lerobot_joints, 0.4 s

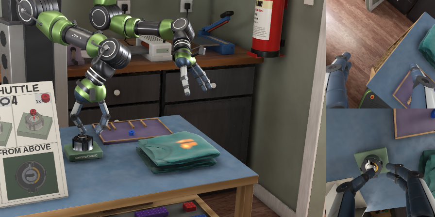R joints -15 32 49 -33 -105 -55, 602 -138 945, 1 0 -100, 36 93 0, 24, tips 0 -21 145, 12 20 146, -12 20 147. L joints 24 -5 99 50 -70 70, 545 320 984, 53 11 -84, 36 -93 10, 126, tips 0 75 145, 12 -74 147, -12 -74 147. Torso joints 814. Base. Camera 1860 -840 1497, -75 58 -32, 60 80 3
{"right_j1.pos": -15.3, "right_j2.pos": 32.1, "right_j3.pos": 49.2, "right_j4.pos": -32.7, "right_j5.pos": -104.7, "right_j6.pos": -55.4, "right_grip.pos": 19, "right_thumb_x.pos": 0.0, "right_thumb_y.pos": -21.0, "right_thumb_z.pos": 144.9, "right_index_x.pos": 11.5, "right_index_y.pos": 20.1, "right_index_z.pos": 146.3, "right_middle_x.pos": -11.5, "right_middle_y.pos": 20.2, "right_middle_z.pos": 146.9, "left_j1.pos": 23.6, "left_j2.pos": -5.1, "left_j3.pos": 99.1, "left_j4.pos": 50.1, "left_j5.pos": -70.1, "left_j6.pos": 69.7, "left_grip.pos": 100, "left_thumb_x.pos": 0.0, "left_thumb_y.pos": 75.2, "left_thumb_z.pos": 145.4, "left_index_x.pos": 11.5, "left_index_y.pos": -74.1, "left_index_z.pos": 146.5, "left_middle_x.pos": -11.5, "left_middle_y.pos": -74.1, "left_middle_z.pos": 146.5, "t1.pos": 814.3, "forward.pos": 0.0, "left.pos": 0.0, "turn_left.pos": 0.0}

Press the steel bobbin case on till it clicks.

{"right_j1.pos": -15.6, "right_j2.pos": 23.1, "right_j3.pos": 70.2, "right_j4.pos": -33.8, "right_j5.pos": -107.9, "right_j6.pos": -57.1, "right_grip.pos": 54, "right_thumb_x.pos": 0.0, "right_thumb_y.pos": -46.2, "right_thumb_z.pos": 145.4, "right_index_x.pos": 11.5, "right_index_y.pos": 45.1, "right_index_z.pos": 146.7, "right_middle_x.pos": -11.5, "right_middle_y.pos": 45.2, "right_middle_z.pos": 146.5, "left_j1.pos": 23.6, "left_j2.pos": -5.2, "left_j3.pos": 99.2, "left_j4.pos": 50.1, "left_j5.pos": -70.1, "left_j6.pos": 69.7, "left_grip.pos": 100, "left_thumb_x.pos": 0.0, "left_thumb_y.pos": 75.2, "left_thumb_z.pos": 145.4, "left_index_x.pos": 11.5, "left_index_y.pos": -74.1, "left_index_z.pos": 146.5, "left_middle_x.pos": -11.5, "left_middle_y.pos": -74.1, "left_middle_z.pos": 146.5, "t1.pos": 814.3, "forward.pos": 0.0, "left.pos": 0.0, "turn_left.pos": 0.0}
